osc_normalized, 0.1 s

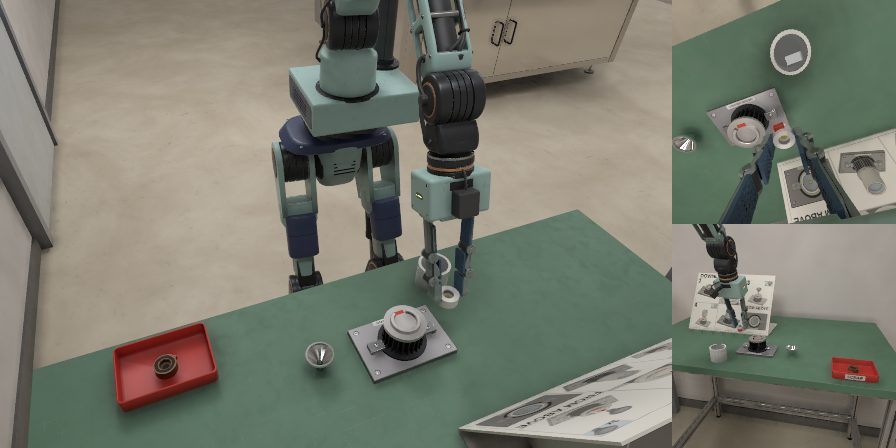R 605 -40 974, 31 0 -95, 0 100 0, 33. Base. Camera 1011 -373 1506, -72 26 -65, 32 95 3

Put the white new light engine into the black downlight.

[0.007, -0.108, -0.006, -0.001, -0.004, -0.036, 0.70, 0.000, 0.000, 0.000]
